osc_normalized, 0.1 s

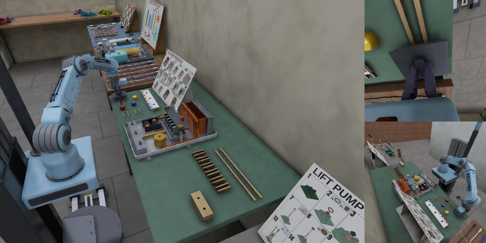R 399 587 45, 5 -3 -100, -100 2 -5, 13. Base. Camera 284 -904 772, 30 77 -57, 92 -38 -3

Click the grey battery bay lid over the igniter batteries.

[0.038, -0.149, 0.035, 0.000, 0.001, 0.006, 1.00, 0.000, 0.000, 0.000]
